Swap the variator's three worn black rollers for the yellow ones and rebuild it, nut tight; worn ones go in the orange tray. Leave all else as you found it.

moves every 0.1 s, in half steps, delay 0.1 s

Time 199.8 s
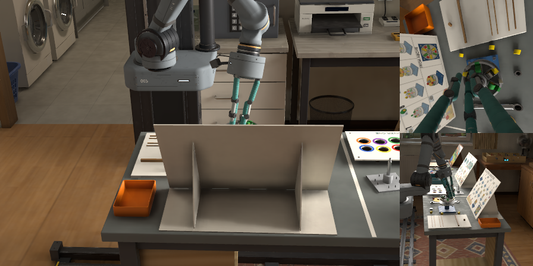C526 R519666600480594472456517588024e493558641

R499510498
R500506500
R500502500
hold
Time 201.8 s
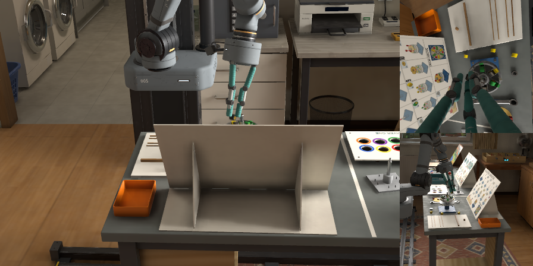C526 R514653598482595474452515587017e481553644

R415508462512486498500
R411522460513484497500
R412536461513482497500
R415544464512480495500
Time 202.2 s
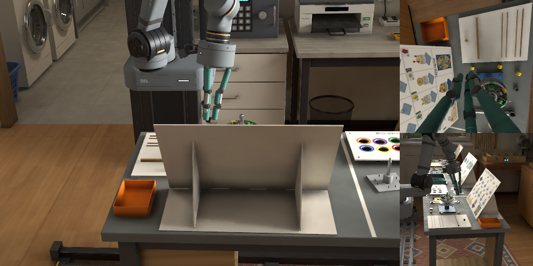C526 R497655591486597480444508582017e471553641

R417548463512480495500
R417548463512480495500
R420544458512480495500
R421538449510480494500
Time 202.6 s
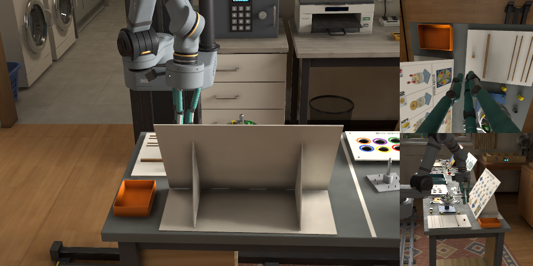C526 R476667582492599490431502572017e459557629

R424532441510482494500
R427526436508482494500
R433522436506484495500
R440520438505488496500
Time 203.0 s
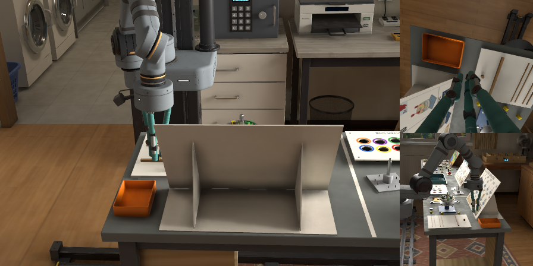C526 R462673571497600497423500564017e452563619

R449520449502492499500
R462520461500494500500
R480518480500496500500
R495518494
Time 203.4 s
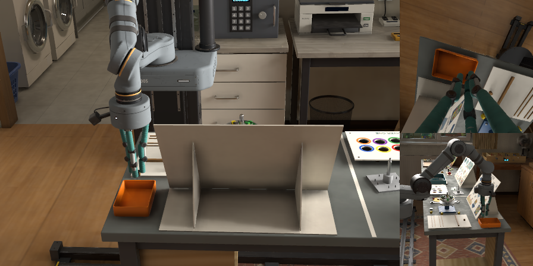C526 R450678559500600500418500558017e445572608

hold
hold
R500500500
hold
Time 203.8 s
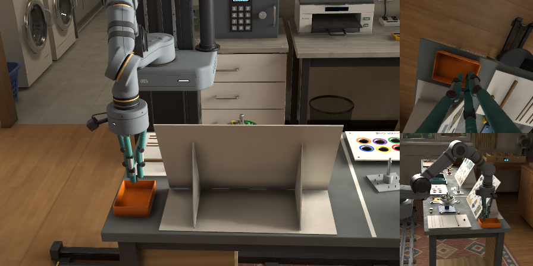C526 R450680559500600500418500557017e445573608

hold
hold
R500504500
R500512500
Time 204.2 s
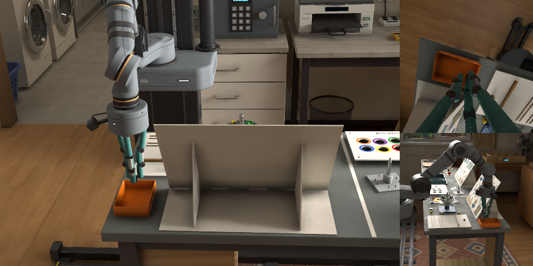C526 R450680559500600500418500557017e445573607

R500522500
R501530502
R501530502
R500526500
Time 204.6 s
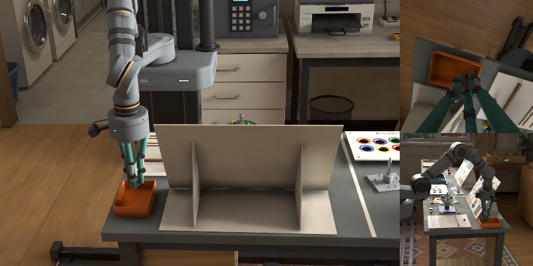C526 R450686559500600500418500558017e445576605

R500518500
R500510500
hold
hold
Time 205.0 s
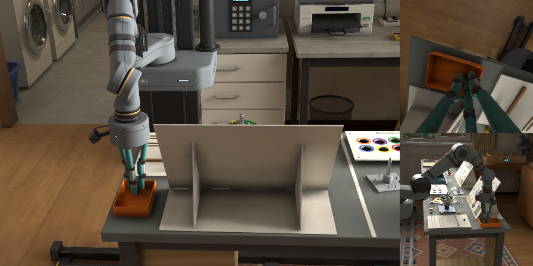C526 R450689559500600500418500557017e445577604

hold
R500500500500500500510
R500500500500500500508
hold
hold
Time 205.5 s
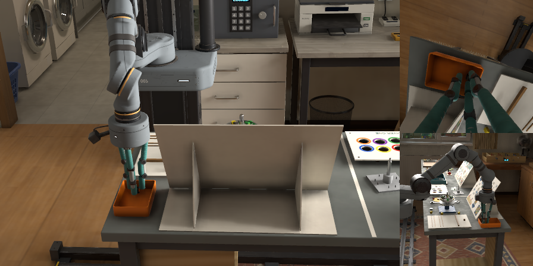C526 R450689559500600500418500557025e445577604

hold
hold
R500492500
R501480502
R506464508
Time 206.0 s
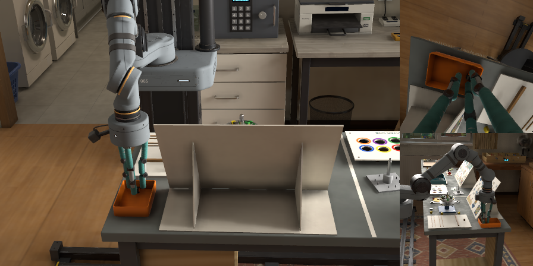C526 R450687559500600500418500558025e445576605

R514452517500500500503
R531452537500502500500
R546462558500506500500
R558468572500508500500
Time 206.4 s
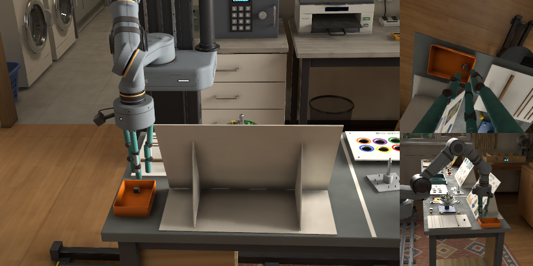C526 R455678565500600499419501559028e446570611

R565472574503510500500
R572470567503512500500
R580466555503512500500
R587460541503514500500
